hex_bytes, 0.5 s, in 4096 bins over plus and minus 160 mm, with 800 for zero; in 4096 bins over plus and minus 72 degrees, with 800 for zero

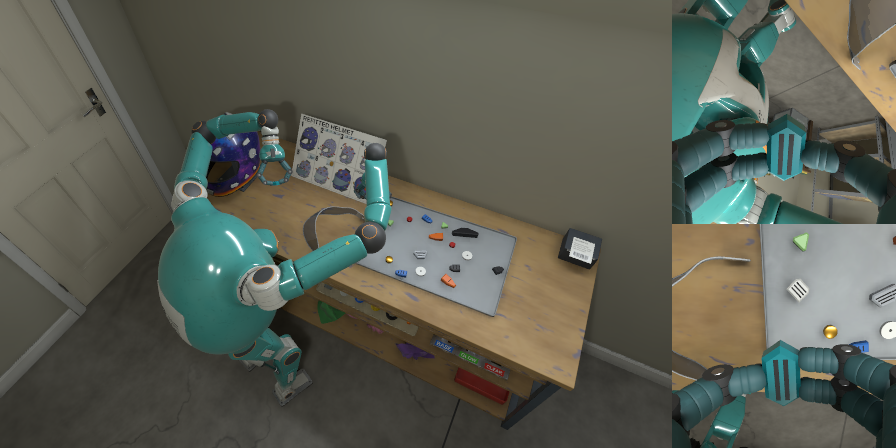R 83 1153 1004, -1 100 0, 91 1 -41, 18, tips 0 -19 129, 12 16 130, -12 16 130. L -273 1087 1039, 5 74 -67, 96 14 24, 18, tips 0 19 129, 12 -17 130, -12 -16 130. Base. Camera 2211, -4 79 62, 100 5 0

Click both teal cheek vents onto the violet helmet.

800800800800800800F8E800800800800800800800800800800800800800800800F91800800800800800800800800800692B2B850
